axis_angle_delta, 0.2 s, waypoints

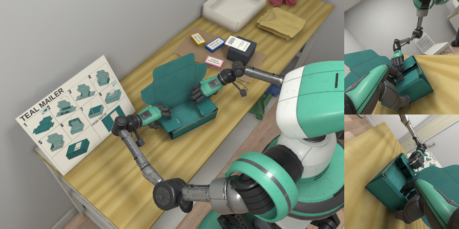R 529 -91 44, 35 11 -93, 15 97 17, 47, tips 15 22 124, 21 84 125, 4 83 126, -12 77 122, -28 79 109. L 538 133 66, -5 -52 -85, 10 84 -53, 44, tips 15 -18 125, 21 -75 125, 4 -78 126, -12 -76 122, -27 -78 109. Base. Camera -33 614 1149, 43 -40 -81, -67 -74 1

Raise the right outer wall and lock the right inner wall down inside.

right position: 0.1 -0.2 0.9; rotation: 0.99 -0.16 0.00 6.5; gripper: 3.0; thumb: 0.1 0.5 -0.1; index: 0.0 -0.4 0.0; middle: 0.0 -0.1 -0.1; ring: 0.0 0.0 0.0; little: 0.0 0.0 0.0
left position: 0.0 0.3 -1.5; rotation: 0.93 0.26 0.25 2.0; gripper: 2.9; thumb: -0.1 0.0 0.0; index: 0.0 0.7 -0.1; middle: 0.0 2.0 -0.6; ring: 0.0 0.0 0.0; little: 0.0 0.0 0.0
base: 0.0 0.0 0.0
